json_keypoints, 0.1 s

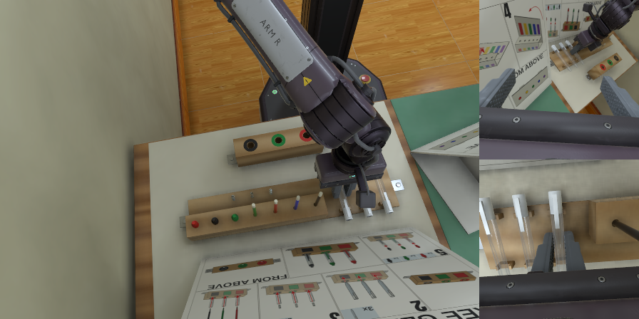R 539 -131 768, 14 1 -99, 5 -100 0, 13. L 401 181 999, 55 -66 -51, -59 -74 33, 110. Base. Camera 740 -288 1426, -41 -6 -91, 9 99 -11
{"right": {"points": [522.1, -131.5, 886.4, 537.7, -114.2, 767.6, 539.4, -147.2, 767.6]}, "left": {"points": [335.3, 260.7, 1059.8, 362.9, 133.0, 1020.4, 439.6, 228.9, 977.6]}, "base": [0.0, 0.0, 0.000]}

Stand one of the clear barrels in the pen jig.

{"right": {"points": [520.1, -133.8, 897.4, 537.2, -122.5, 778.8, 538.2, -142.5, 778.7]}, "left": {"points": [335.6, 260.6, 1059.8, 363.1, 132.9, 1020.2, 439.8, 228.9, 977.6]}, "base": [0.1, 0.2, 0.000]}
